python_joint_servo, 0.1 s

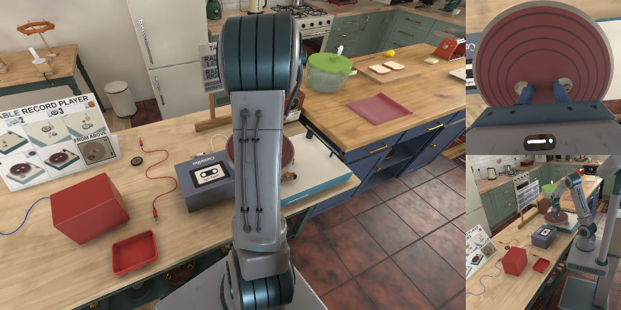R joints 23 20 -19 115 8 46 -37, 400 -277 179, 0 -1 -100, -17 -98 1, 38. Torso joints 563. Base. Camera -9 106 735, 57 -37 -73, -55 -84 0
arm.servo_j([0.394, 0.350, -0.339, 2.011, 0.148, 0.801, -0.643])
arm.gripper.move(0.038)
torso.move(0.563)
base.move(0.000, 0.000, 0.000)

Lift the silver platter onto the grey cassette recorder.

arm.servo_j([0.287, 0.307, -0.319, 2.060, 0.126, 0.792, -0.512])
arm.gripper.move(0.028)
